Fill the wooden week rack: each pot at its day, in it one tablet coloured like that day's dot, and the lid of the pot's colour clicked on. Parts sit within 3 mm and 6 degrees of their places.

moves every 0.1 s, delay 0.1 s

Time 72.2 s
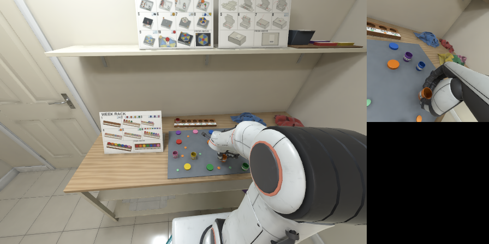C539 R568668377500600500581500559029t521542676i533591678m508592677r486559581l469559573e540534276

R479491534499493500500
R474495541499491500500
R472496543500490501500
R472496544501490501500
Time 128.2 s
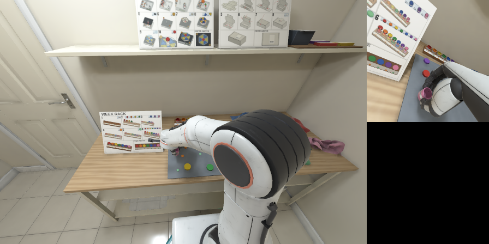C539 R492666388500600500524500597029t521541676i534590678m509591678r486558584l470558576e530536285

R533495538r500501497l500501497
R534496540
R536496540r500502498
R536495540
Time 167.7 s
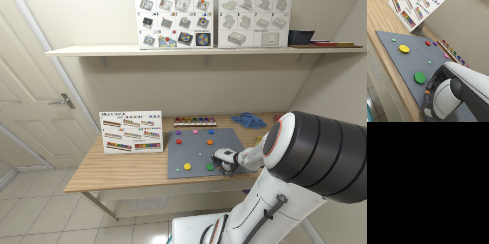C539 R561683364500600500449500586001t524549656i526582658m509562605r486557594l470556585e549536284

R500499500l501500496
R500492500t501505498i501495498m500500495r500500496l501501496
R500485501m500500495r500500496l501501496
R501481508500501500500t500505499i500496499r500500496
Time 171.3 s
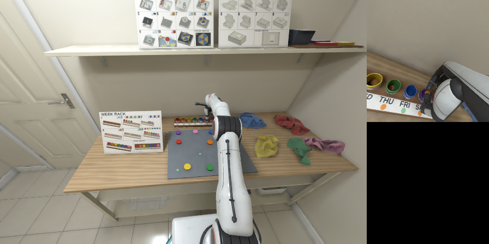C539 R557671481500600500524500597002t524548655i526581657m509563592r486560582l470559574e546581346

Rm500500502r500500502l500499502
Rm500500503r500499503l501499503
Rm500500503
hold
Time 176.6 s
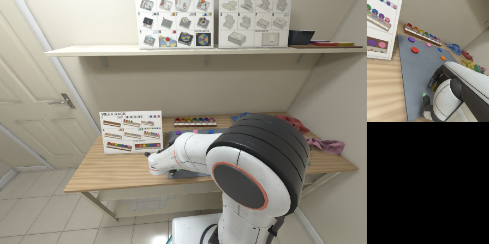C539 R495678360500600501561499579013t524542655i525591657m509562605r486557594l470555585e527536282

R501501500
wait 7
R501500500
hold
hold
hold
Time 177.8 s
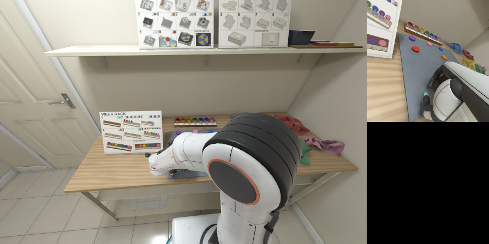C539 R495679360500600500561500579013t524542655i525591657m509562605r486557594l470555585e526536283

R501503500t500505500i500495500
R501506500
R501507500i501495500
R501506500t501502500i501494500
Rt501502500
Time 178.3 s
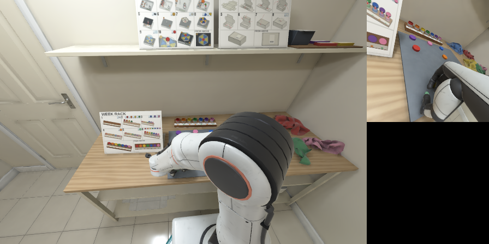C539 R495682360500600500561500579006t524547655i525587657m509562605r486557594l470555585e524536284

R501501499t500503500i500494500
Rt500504500
Rt500504500
Rt500500499i500498499
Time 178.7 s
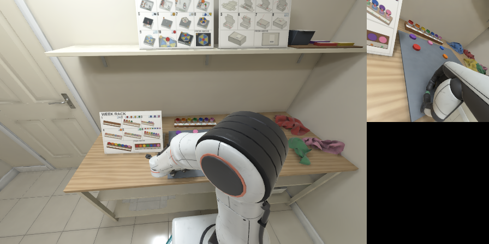C539 R495683360500600500561500579000t524549655i526581657m509562605r486557594l470555585e524537285

Rt500502498i501496498m500500498r500500498l500500498
R501498500i501495497m500499495r500500496l501500496
R501492500t501504498i501495498r500500496l501501496
R501486501m500500495r500500496l501501496
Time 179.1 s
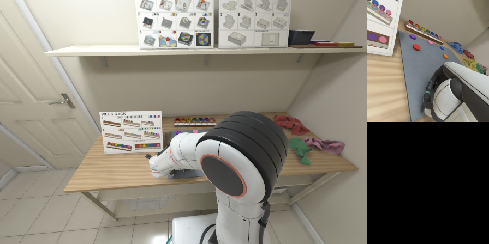C539 R495683360500600500561500579000t524549655i526580657m509561603r486557592l470555583e524537285

R501481507i500497499m500500495r499500496l501501496
R502480516500498500500t500503499r499500496l500501497
R503484530500496500500m500501498r500501497
R505490541500496500500
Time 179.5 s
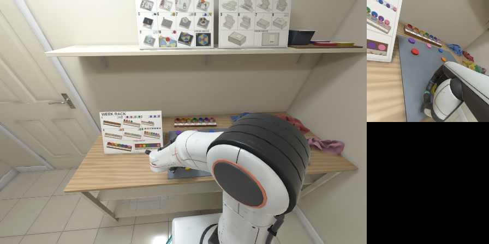C539 R495675363500600500560500580000t525549655i526579657m509561597r486557586l470557578e528535282

R505493549500495500500r500501500
R505494553500493500500t500504498
R505494553501493500500r499501499
R505493554502492500500i501496498m500501499l500500499
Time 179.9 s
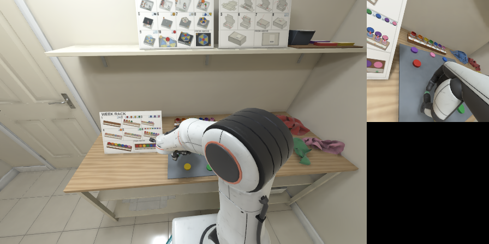C539 R497672383500600498553502585000t524549655i526579657m510562596r486558586l470557577e526537289

R505493553502492500500t501505498m500501498r500501498l500501498
R505493553502492500500m500501497r500501497
R505494552502492500500l501501498
R505493553502491500500m500500498
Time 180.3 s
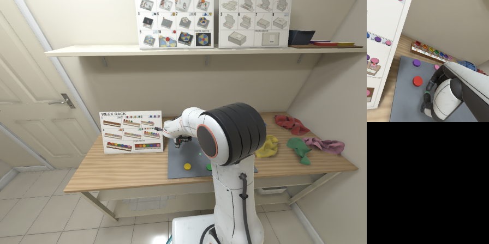C539 R499670406500600498543502590001t524549655i526579657m510563594r486559583l469558575e524541301

R505493552502491500500
R505493552502492500500
R504494551502492500500
R504494548502492501500
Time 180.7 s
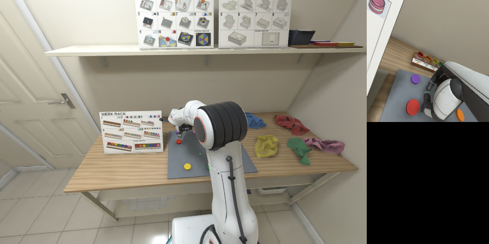C539 R501668430501600499530501595001t524549655i526580657m510563592r486560582l470559574e524548314

R504494547502493501500
R504493548502493500500
R503494548501494500500
R503494548501494501500
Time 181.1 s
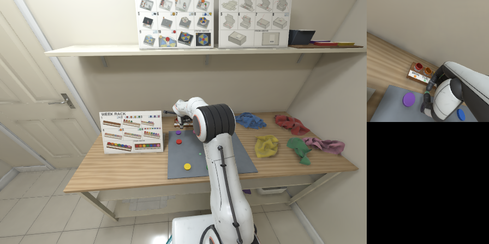C539 R502666450501600499519501598001t524549655i526580657m510563592r486560582l470559574e524557326

R503496545502495501500
R503496543502496501500
R502500536502497501500
R501505528
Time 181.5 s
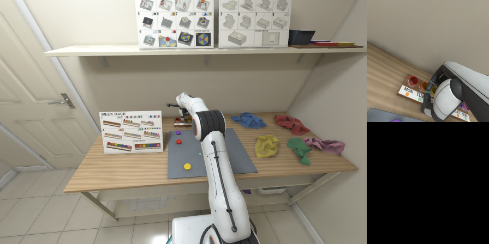C539 R504664470500600498512502599001t524549655i526580657m510563592r486560582l470559574e525571339

R501512518
R501517509501500500500
R500515503
R500510500t501503499i501497498m500500501
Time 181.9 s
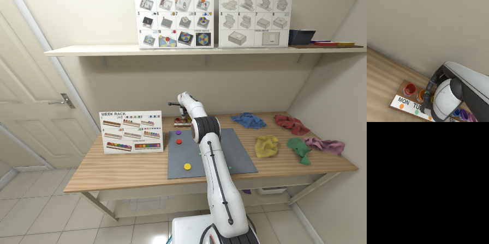C539 R504668479500600499510501599001t524549655i526580657m510563592r486560582l470559574e525582346

R500504499i500497498m500500502r500500501l500499502
R500501499501500500500m499499503r500500502
Rm499499503r500499503l501499502
Rl501499502
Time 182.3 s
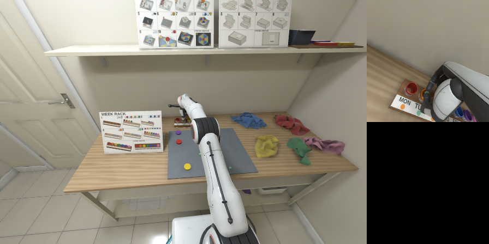C539 R504672479500600500510500599001t525549655i526579657m509563594r486559583l469558576e525583346

hold
hold
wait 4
R501498498
hold
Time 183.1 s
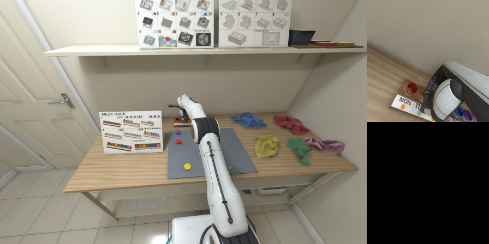C539 R504672479500600500510500599000t525549655i526580657m509562595r486559585l470557578e525583346

hold
hold
Rt500502499i500498499m500500501
R500499499500501500500t500501500i500499500
R500499499500502500500t500499500i500501500m500500499
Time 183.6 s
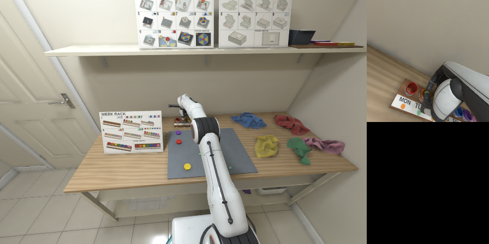C539 R504671479500600500510500599000t525549655i526580657m509562596r486559585l470557578e525582346

R501499499500502500500t500498500m500500499
Rt500497500i500503500m500500501
R501498499500501500500t500493500i499509500m500500503r500500503l500500502
R501492499i499510500m500500503l500499505
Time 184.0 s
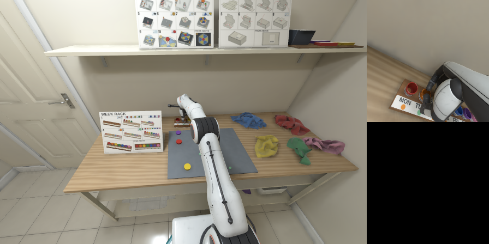C539 R504671479500600500513500599004t525547655i526582657m509562596r486558586l470557578e524582346

R501485497500501500500t500497500m500500503r500500503l501499505
R503482490500502500500m500500507r500500503
R506485481500503500500m500500507r500500503l501500502
R510492471500504500500r500500503l500500502
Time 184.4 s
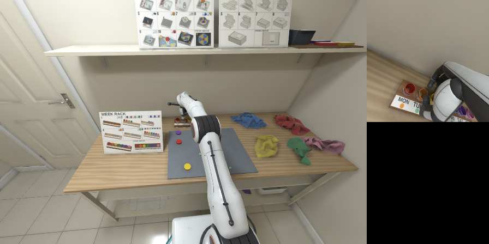C539 R505666476500600500515500599013t525542655i525591657m509561602r486558590l470556583e524579344

R514498461500505500500r500499502
R516502454500507500500r500499502
R517503451499508500500
R517504449499509500500
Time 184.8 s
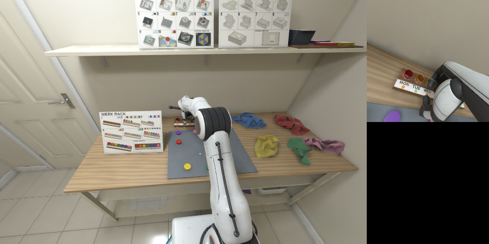C539 R510665459500600501524499597013t525542655i525591657m509561605r486557593l470556585e527563333

R518504448499510499500
R518504447499511499500
R518504446498511499500
R518505446498511500500
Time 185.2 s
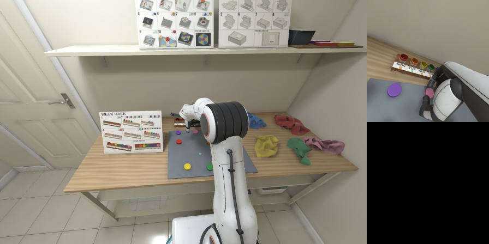C539 R518667437500600502539499592013t525542655i525591657m509561605r486557593l470556585e529550318

R518504446498510500500
R518504447498510499500
R519504447499510499500
R518505449499509499500
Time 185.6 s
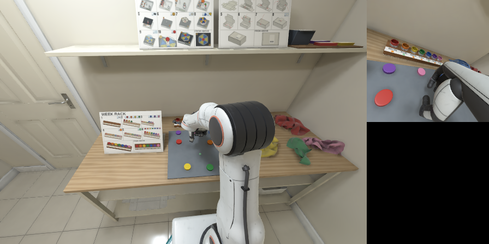C539 R525669414500600501552499585013t525542655i525591657m509561605r486557593l470556585e531541304

R517505450498507500500
R514506459498506500500
R512509468
R507515480499502499500
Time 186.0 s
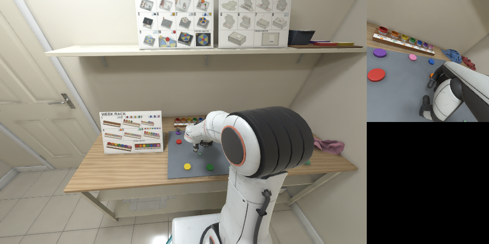C539 R532671395499600501561499580013t525542655i525591657m509561605r486557593l470556585e534537291

R504519489
R501517495
R501511499499500500500
R501505500
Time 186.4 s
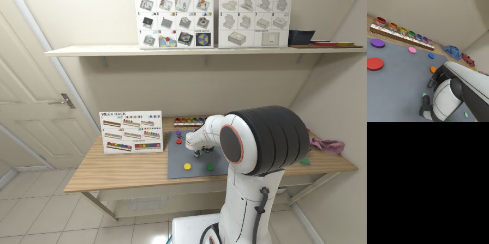C539 R533678390500600501561499579013t525542655i525591657m509561605r486557593l470556585e534537292

hold
hold
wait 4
R499503499t499505499i500494499
R499506499
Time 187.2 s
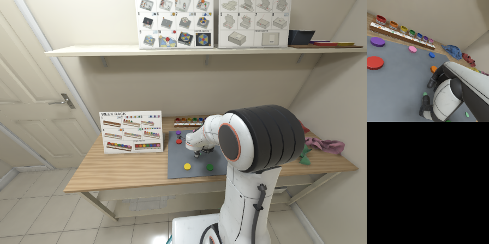C539 R533679390500600500561500579013t525542655i525591657m509561605r486557593l470556585e534537294

R499508499t500504500i500495500
R500507499t501502500i501495500
Rt500502500i500495500
Rt500503500i501495500
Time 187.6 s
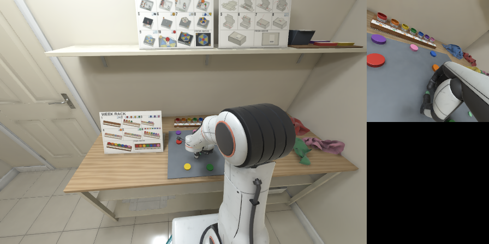C539 R533683390500600500561500579004t525548655i526584657m509561605r486557593l470556585e533538296

Rt500503500i500496500
Rt500504500
Rt500499500i500499500
R500500500t500501498i500497498m500500499r500500499l501500499
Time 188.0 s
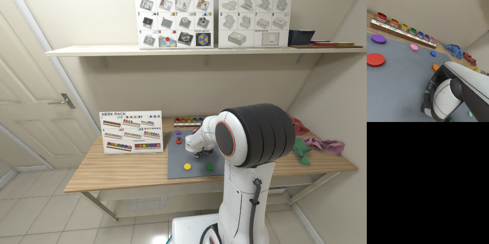C539 R533683390500600500561500579000t524550655i526581657m509561605r486557593l470556585e533538296

R500499500t501502498i501496498m500500496r500500496l501500496
R500493500t501504499i501495498m500500495
R501485500m500500495r500500496l501500496
R501480505500499500500m500500495r500500496l501501496
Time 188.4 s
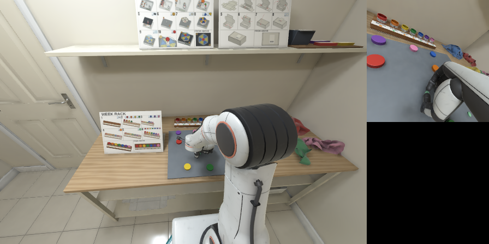C539 R533681390500600500561500579000t525549655i526580657m509562601r486557590l470556581e533538295

R502480513500498500500t500505498m500500496r500500496
R504484527500497500500m500500496r499501496l500501497
R506489539499495500500m500501496r499501497l500501497
R506492547500494500500r499501497
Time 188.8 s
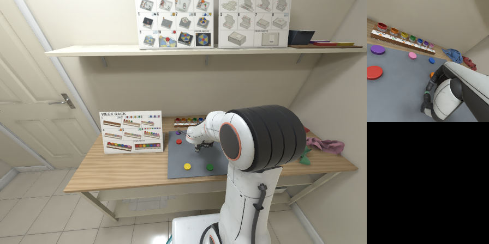C539 R534673399500600500558500581000t524549655i526580657m509562595r486558585l470557577e534537294

R506492552501493500500m500501498r500502498l500501498
R507492553501492500500
R507491551501492500500
R506491548501493500500
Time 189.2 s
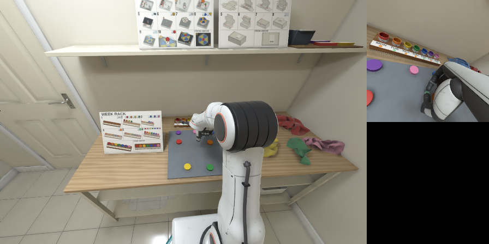C539 R537671421500600499549501587001t524549655i526580657m509563592r486559582l469558574e535542306

R506492548501493500500
R507493545502493500500
R506492544502493500500
R506492543502493500500
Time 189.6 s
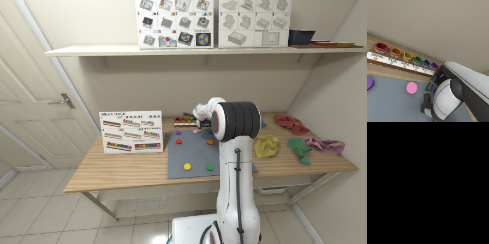C539 R539668442500600499539501592001t524549655i526580657m509563592r486559582l469558574e536549319

R506493543502494500500
R506493544502494500500
R506492545501494500500
R505493544501495501500
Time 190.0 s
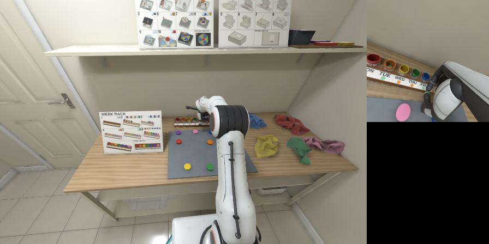C539 R541665461501600499530501596001t524549655i526580657m509563592r486559582l469558574e538559330

R504495540502496501500
R504499533502497500500
R504504523
R502512515
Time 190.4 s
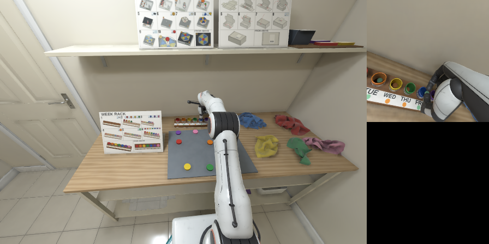C539 R543664477500600499524501597001t524549655i526580657m509563592r486559582l469558574e539573342

R501517507
R500516502
R500509500
R500504499
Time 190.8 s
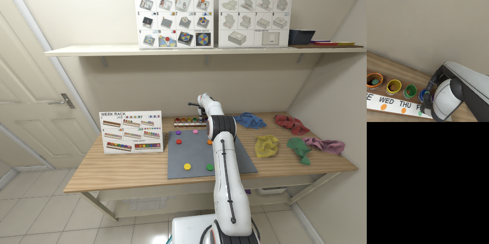C539 R544671480500600499524500597001t524549655i526580657m509563592r486559582l469558574e540580346

hold
hold
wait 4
R500499499500499500500t500503498i500498499
R500499499500498500500t500501500i500499500
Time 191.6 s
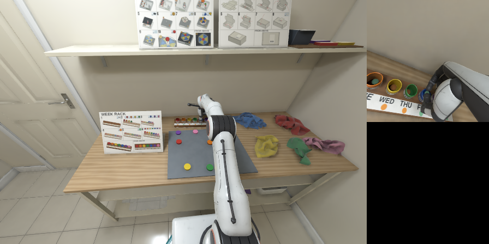C539 R543672480500600500524500597001t524549655i526580657m509563592r486559582l469558574e540580346

Rt500499500i500501500
R501499499500499500500t500498500i500502500
R501499499500498500500t500497500i500503500
R500498499t500493500i499509500m500499505r500498504l500499502
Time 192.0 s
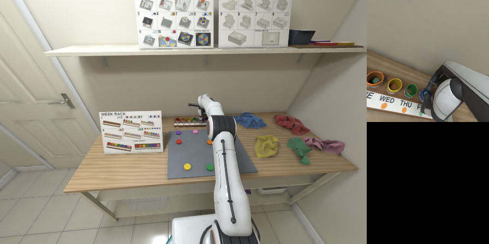C539 R543672480500600500522500598002t524548655i526581657m509563592r486559582l469558574e540580346

R500492498i499510499m500500508r500498506l500499505
R501486496i499507499m500500509l500499504
R503483490500499500500t500499500m500500507r500500503
R506484482500498500500m500499505r500500503l500500502
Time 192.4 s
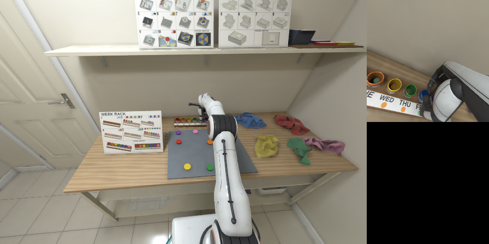C539 R544669480500600500521500598013t524542655i525591656m509562600r486557588l469557579e540578345

R510490470500496500500r500500503l500500502
R513496460500495501500r500500503l501500502
R515500455500495501500r500500503l501500502
R515501452499494500500r500500503l500500502
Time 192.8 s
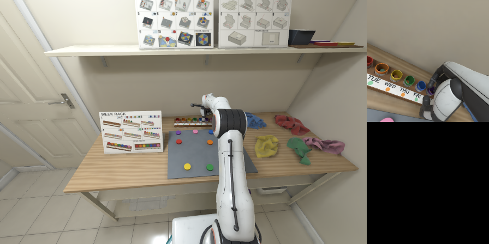C539 R547665468500600501516499599013t524542655i525591656m509561605r486557591l469557581e543565336

R515501451499494500500l500500502
R514501453499494501500l500499502
R513501459498494501500l501499501
R512502464498494500500l501499501
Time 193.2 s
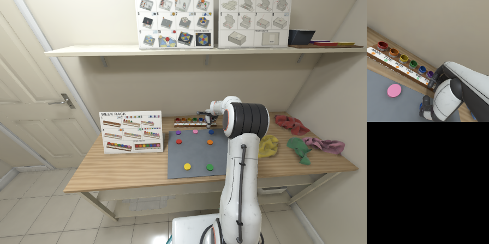C539 R554665448500600502507498600013t524542655i525591656m509561605r486557594l469557583e546552322

R511502466498495500500
R509501469499495501500
R508501470499495501500
R509501470499495500500
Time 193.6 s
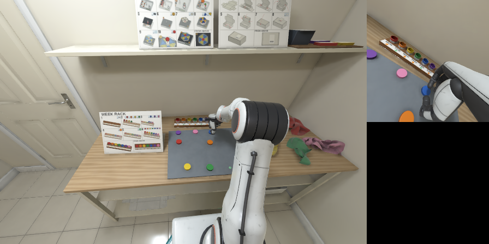C539 R558666433500600501499499600013t524542655i525591656m509561605r486557594l470556584e548546313

R509501470499495500500
R509501470499495501500
R510502468499495501500
R510502467499495500500
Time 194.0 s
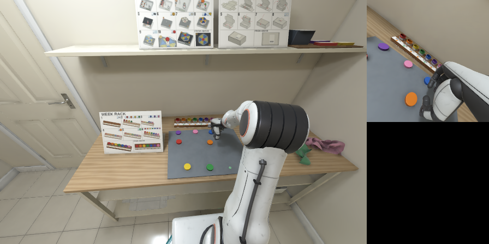C539 R562666420500600501492499600013t524542655i525591656m509561605r486557594l470556584e549542305

R510502464499494500500
R511503460499494500500
R513503457499494500500
R514504453499493500500
